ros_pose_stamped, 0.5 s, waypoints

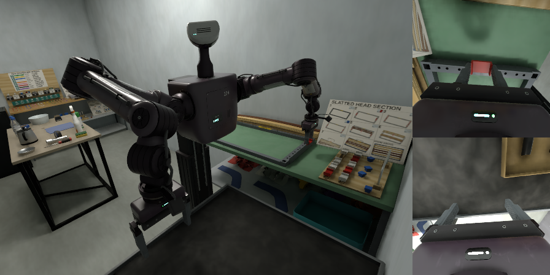R 387 -476 1042, 0 0 -100, 0 -100 0, 110. L 324 521 894, 1 0 -100, 1 -100 0, 46. Base. Camera 732 -625 1441, -69 60 -40, 68 72 -9
right_pose: {position: {x: 0.3870, y: -0.4765, z: 1.0418}, orientation: {x: -1.000, y: 0.000, z: 0.001, w: 0.001}}
right_gripper: {position: 0.1100}
left_pose: {position: {x: 0.3237, y: 0.5211, z: 0.8943}, orientation: {x: -1.000, y: -0.006, z: -0.004, w: 0.000}}
left_gripper: {position: 0.0462}
base: {forward: 0.0000, left: 0.0000, turn_left: 0.000}

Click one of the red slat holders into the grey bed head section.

right_pose: {position: {x: 0.3873, y: -0.4762, z: 1.0418}, orientation: {x: -1.000, y: 0.000, z: 0.001, w: 0.001}}
left_pose: {position: {x: 0.2782, y: 0.5097, z: 0.8757}, orientation: {x: -1.000, y: -0.002, z: 0.000, w: -0.003}}
left_gripper: {position: 0.0363}
base: {forward: 0.0002, left: 0.0000, turn_left: -0.001}
